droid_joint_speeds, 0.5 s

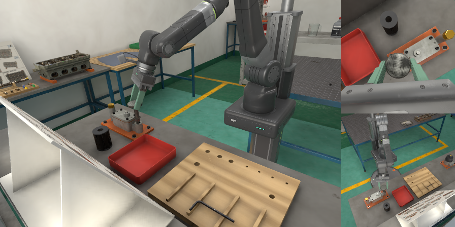R joints 19 33 82 -5 41 11, 597 -264 133, 37 -19 -91, -45 -89 0, 54. Torso joints 441. Base. Camera 1056 329 465, -65 -60 -46, -65 76 -7

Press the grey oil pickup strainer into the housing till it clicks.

[0.00, 0.02, 0.03, -0.01, -0.05, 0.01, 0.59, 0.000, 0.000, 0.000, 0.000]
